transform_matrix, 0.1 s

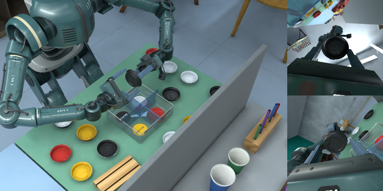R 429 -26 987, 0 100 0, 70 0 -71, 92. L 428 5 988, 0 -100 0, 71 0 71, 82. Base. Camera 1116 -803 2072, -41 52 -75, 76 65 3
right matrix: 0.713 0.702 0.003 0.429 -0.003 -0.002 1.000 -0.026 0.702 -0.713 0.001 0.987; gripper: 0.092
left matrix: 0.707 0.707 0.000 0.428 -0.002 0.001 -1.000 0.005 -0.707 0.707 0.002 0.988; gripper: 0.082
base: 0.000 0.000 0.000

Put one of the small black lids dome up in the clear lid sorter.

right matrix: 0.711 0.703 -0.004 0.430 0.002 0.004 1.000 -0.012 0.703 -0.711 0.001 0.987
left matrix: 0.707 0.707 -0.001 0.428 -0.002 0.001 -1.000 0.005 -0.707 0.707 0.002 0.988; gripper: 0.080
